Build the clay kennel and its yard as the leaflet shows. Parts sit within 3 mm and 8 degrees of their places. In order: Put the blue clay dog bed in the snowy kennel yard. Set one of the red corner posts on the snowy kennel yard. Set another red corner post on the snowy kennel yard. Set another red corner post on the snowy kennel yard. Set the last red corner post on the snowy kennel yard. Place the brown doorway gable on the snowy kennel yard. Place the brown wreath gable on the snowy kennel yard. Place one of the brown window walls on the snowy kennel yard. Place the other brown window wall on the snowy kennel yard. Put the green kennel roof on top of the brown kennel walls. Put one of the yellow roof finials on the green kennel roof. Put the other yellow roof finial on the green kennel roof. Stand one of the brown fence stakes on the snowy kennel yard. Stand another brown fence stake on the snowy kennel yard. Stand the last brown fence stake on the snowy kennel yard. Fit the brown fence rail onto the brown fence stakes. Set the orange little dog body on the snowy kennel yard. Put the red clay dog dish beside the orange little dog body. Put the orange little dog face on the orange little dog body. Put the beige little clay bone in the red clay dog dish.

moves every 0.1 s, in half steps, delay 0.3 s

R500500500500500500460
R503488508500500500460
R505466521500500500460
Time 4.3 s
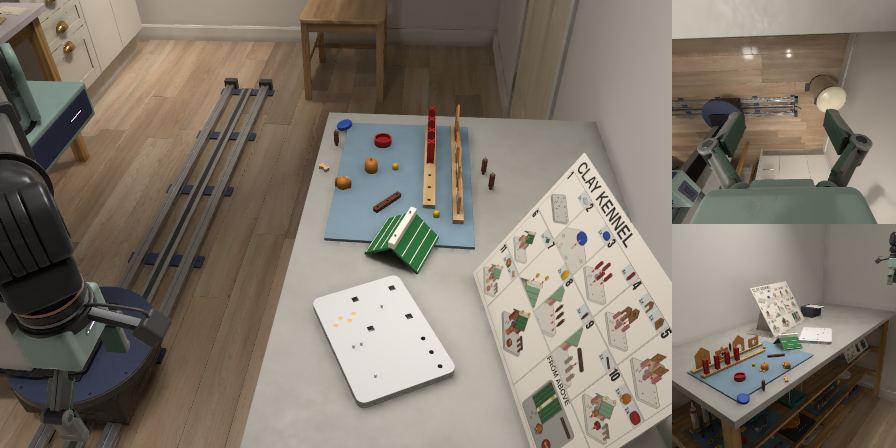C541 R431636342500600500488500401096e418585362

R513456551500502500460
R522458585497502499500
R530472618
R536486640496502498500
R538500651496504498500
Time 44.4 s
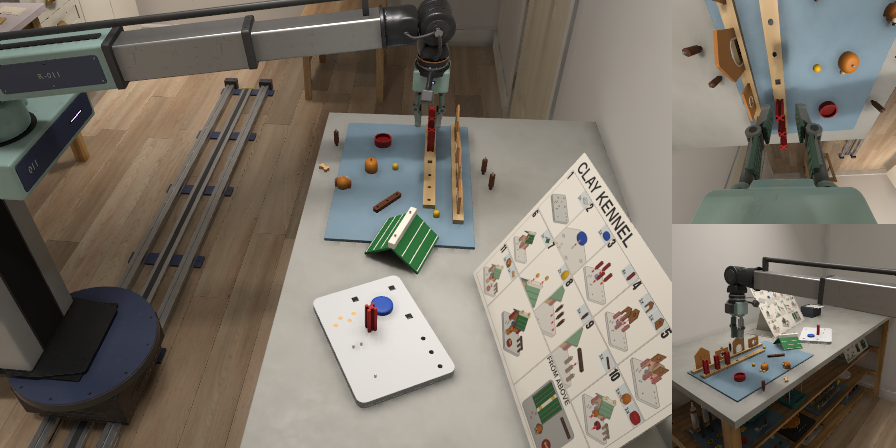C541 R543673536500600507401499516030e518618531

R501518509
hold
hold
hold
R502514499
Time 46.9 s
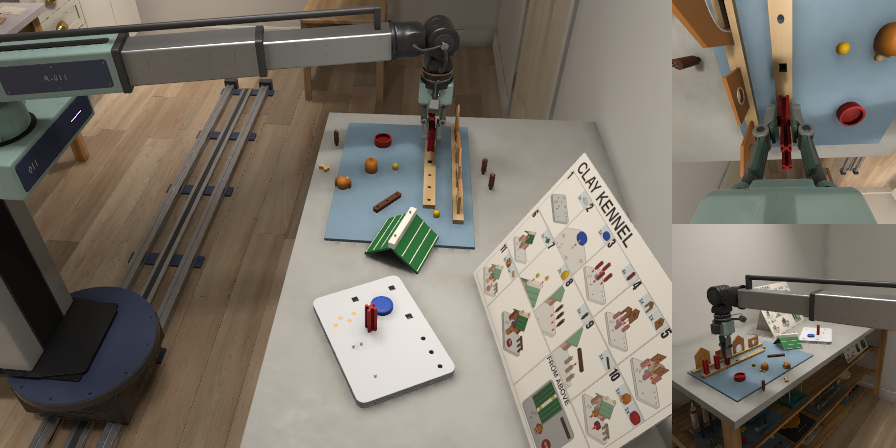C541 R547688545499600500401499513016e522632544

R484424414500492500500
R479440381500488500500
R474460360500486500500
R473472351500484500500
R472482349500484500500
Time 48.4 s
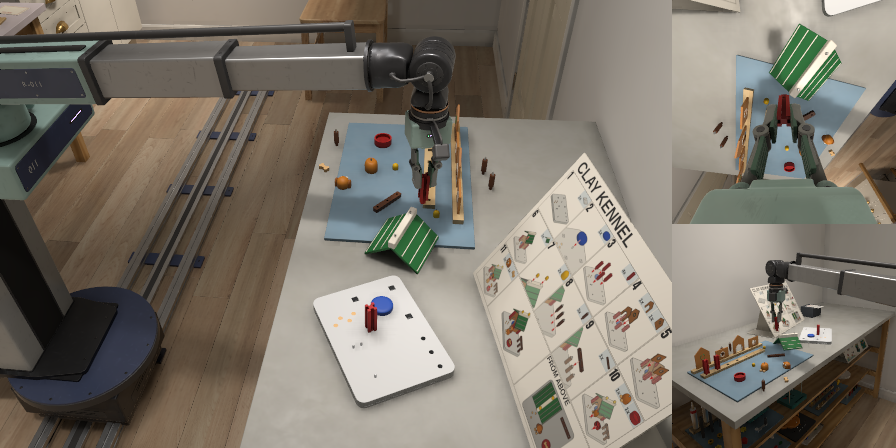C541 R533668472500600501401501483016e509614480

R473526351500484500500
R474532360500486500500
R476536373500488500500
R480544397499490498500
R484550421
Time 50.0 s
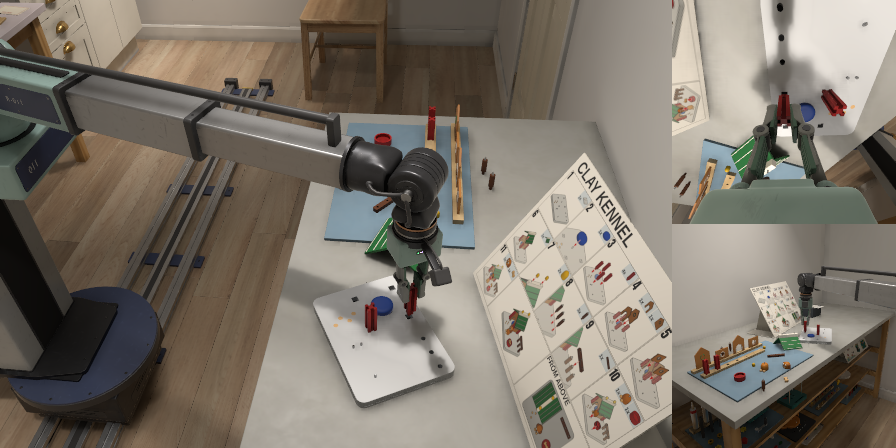C541 R523685420500600500406500465016e501629431

R498510501
hold
R500506500
R500506500
R500506500
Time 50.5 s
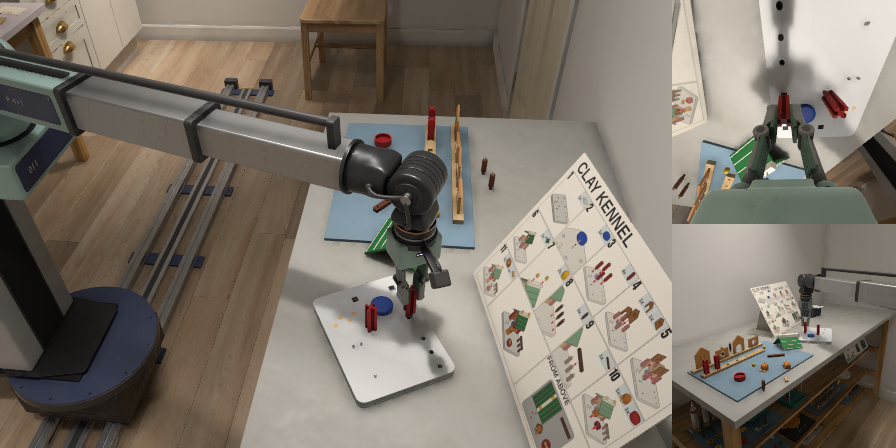C541 R523686420500600500406500465016e501630431

R500506500
R500504500
R500506500
R500506500
R500508500
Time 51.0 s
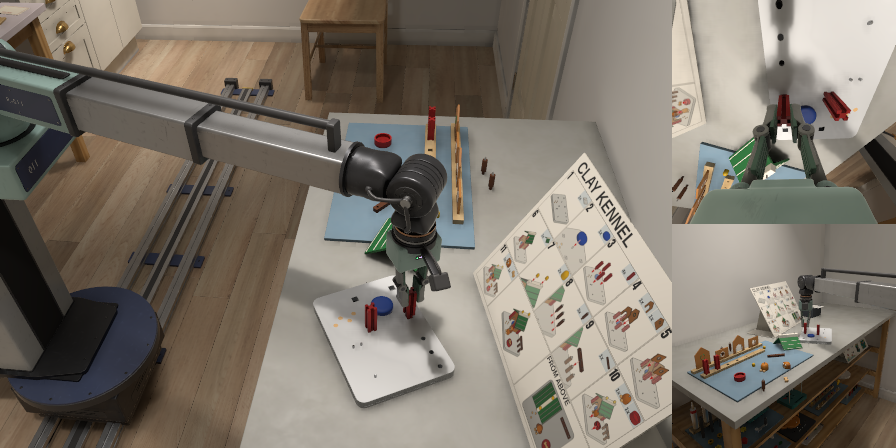C541 R523687420500600500406500465016e501631431

R500508500
hold
R500506500
hold
hold
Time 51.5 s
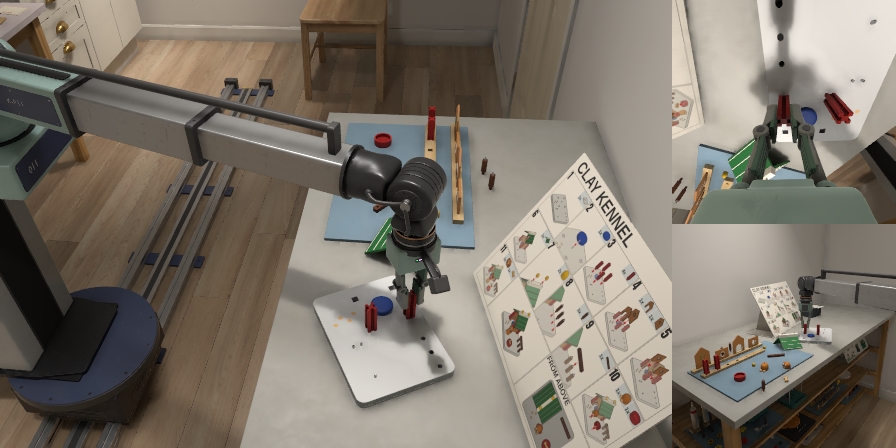C541 R523689420500600500406500465016e501632431

hold
R500502500500500500510
R500502500500500500508
hold
hold
hold
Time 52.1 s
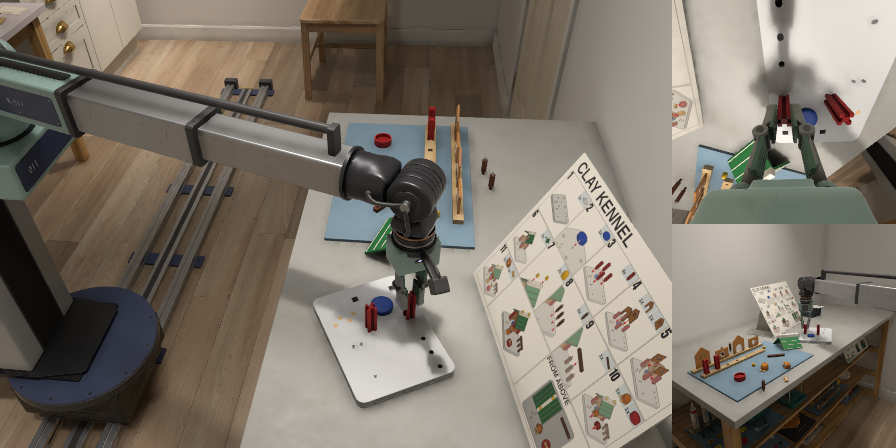C541 R523689420500600500406500465023e501633431

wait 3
R500474500
R502446503
R506420527500502500500
R511416558500504500506
R517430600500508500500
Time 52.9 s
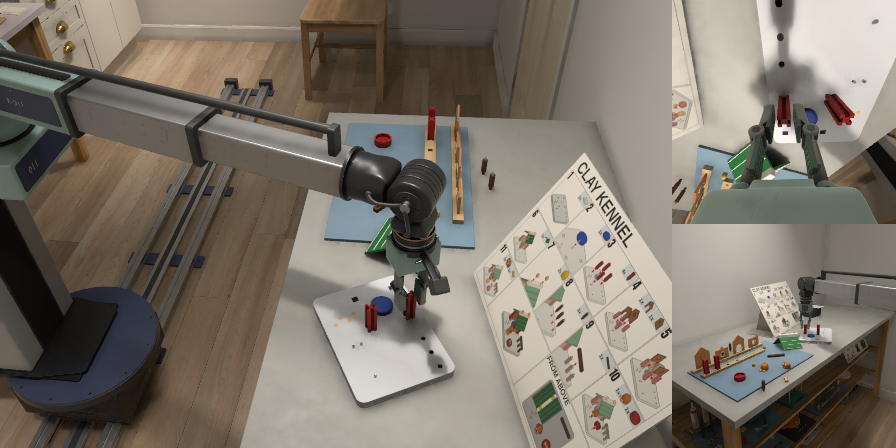C541 R523689420500600500406500465024e501632431

R522448631500510500500
R525466650500514500500
R527478656500516500500
R528484658501516502500
R529488659501516502500
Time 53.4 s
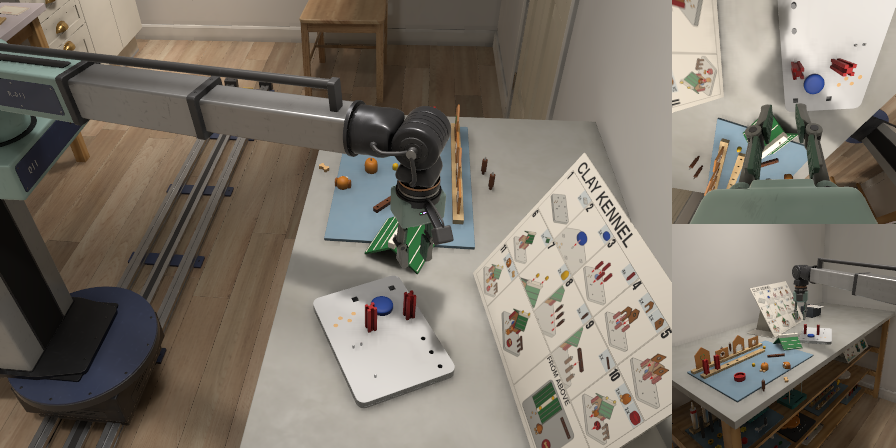C541 R526674434500600500405500468030e503619444

R529492659500518500500
R529494659502518499500
R527496659502518499500
R529498659502518499500
R528500661500520500500
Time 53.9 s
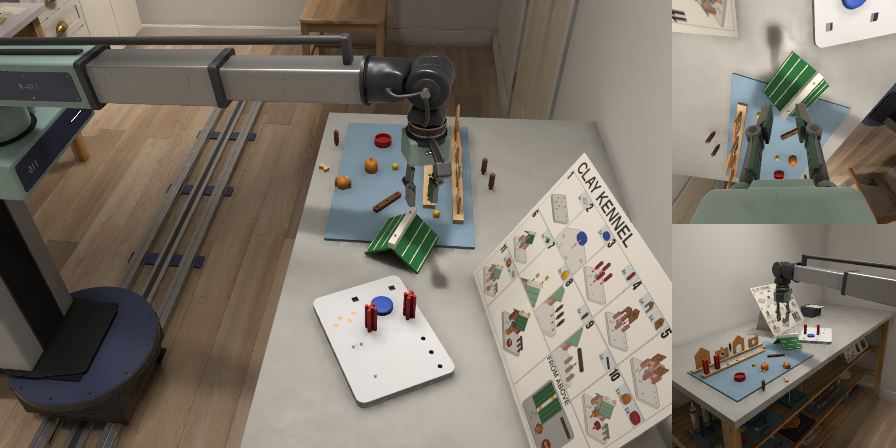C541 R532670468500600500402500480030e508615474

R529500659500520500500
R529502659500518500500
R528504658500518500500
R527508659500516500500
R527512659502516499500
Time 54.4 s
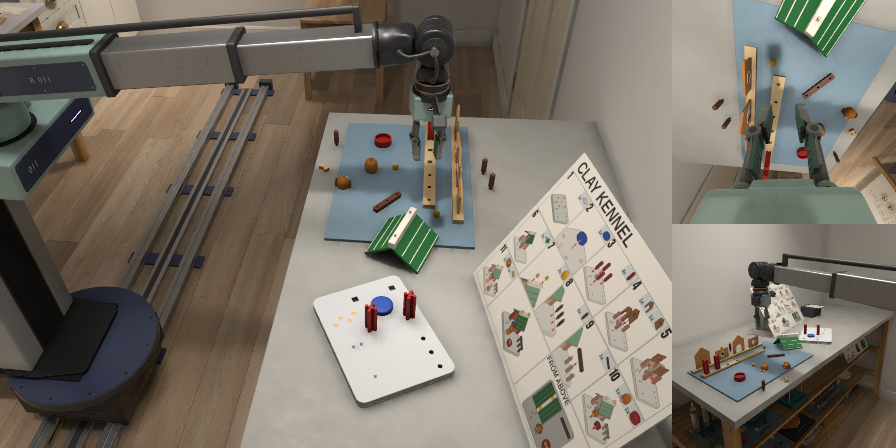C541 R538669502500600500400500494030e513615505

R526516654502514499500
R526520647503514501500
R522528628501512502500
R519534606500508500500
R514542573500506500500
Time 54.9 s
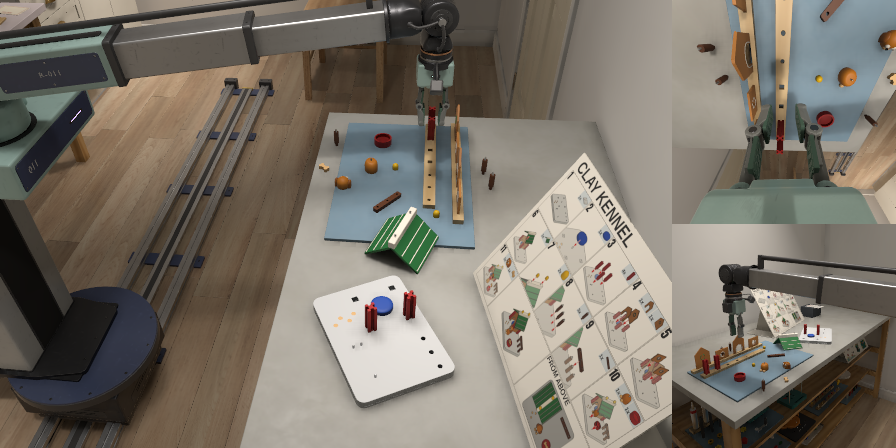C541 R544671536500600500400500506030e519616535

R508544543
R504534519
hold
R499504503
hold
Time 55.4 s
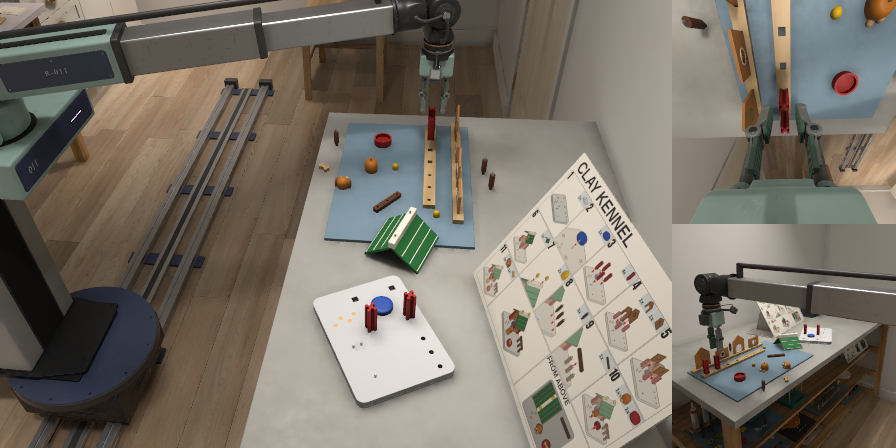C541 R548679556500600499401500512030e524623554

hold
R500514500
R500526500
R500538500
R500538500
R500530500
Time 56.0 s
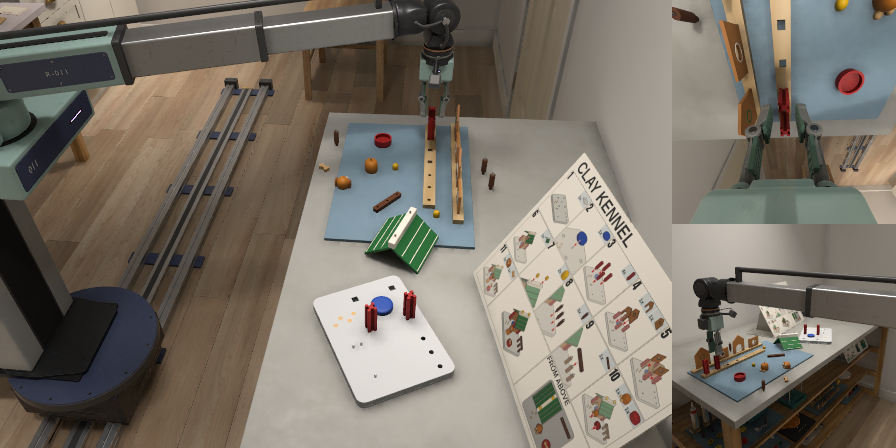C541 R548681557500600500401500513030e524625554

R500520500
R500510500
hold
hold
R500500500500500500480
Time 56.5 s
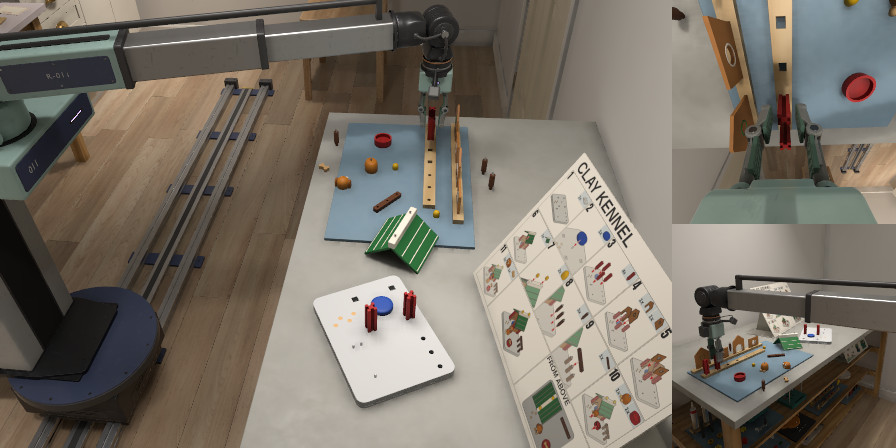C541 R548688557500600500401500512030e524632554

hold
hold
hold
hold
hold
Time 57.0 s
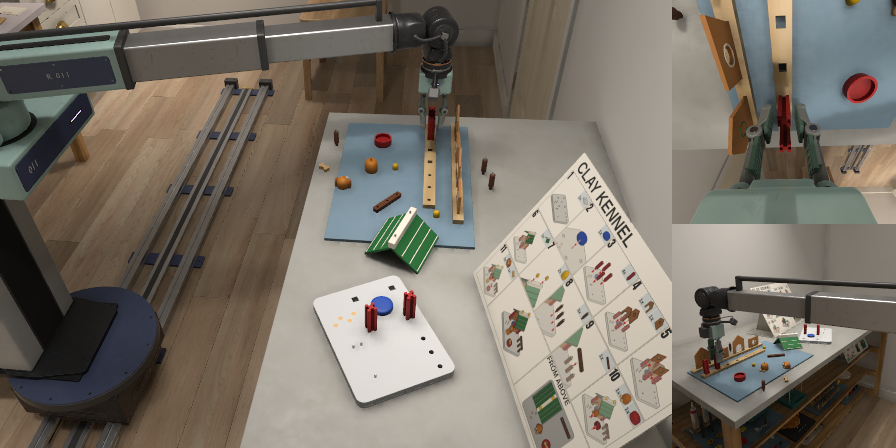C541 R548689557500600500401500512020e524632554

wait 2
R500474500
R498448494
R490424471500498500500
R478422440500496500500
R465436403500492500500
R453452375500488500500
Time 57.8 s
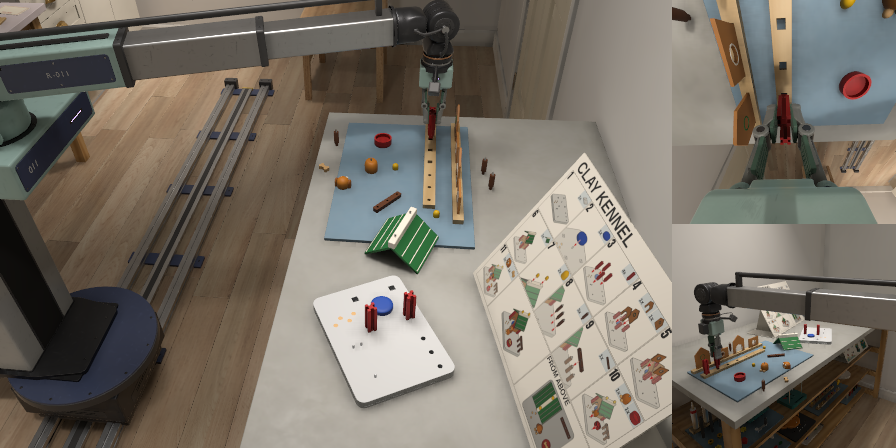C541 R548683557500600500401500512016e524629554

R447472359500486500500
R444482352500484500500
R443488350500484500500
R443494350500482500500
R443498350498482501500
